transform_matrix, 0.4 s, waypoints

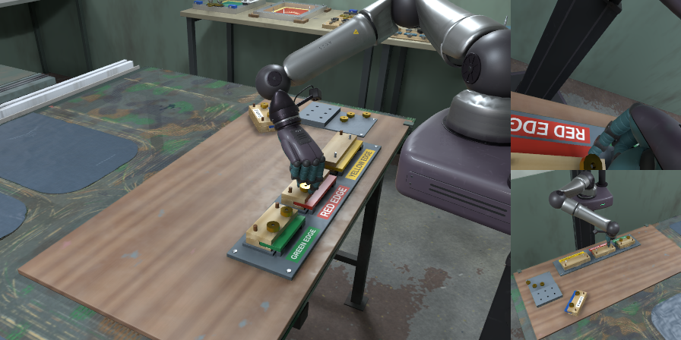R 372 56 60, 0 0 -100, -96 27 0, 10, tips 15 29 124, 16 62 125, 7 45 63, -10 43 56, -22 41 51. Base. Camera -96 808 602, 55 -67 -50, -77 -64 1
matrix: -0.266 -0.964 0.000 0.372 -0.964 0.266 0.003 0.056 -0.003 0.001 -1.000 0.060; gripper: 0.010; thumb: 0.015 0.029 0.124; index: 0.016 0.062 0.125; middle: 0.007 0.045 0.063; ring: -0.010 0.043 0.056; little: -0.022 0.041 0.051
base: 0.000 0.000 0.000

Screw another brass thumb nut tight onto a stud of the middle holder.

matrix: -0.263 -0.965 0.001 0.372 -0.965 0.263 0.003 0.056 -0.003 0.000 -1.000 0.061; gripper: 0.000; thumb: 0.020 0.049 0.118; index: 0.019 0.044 0.119; little: -0.021 0.041 0.052
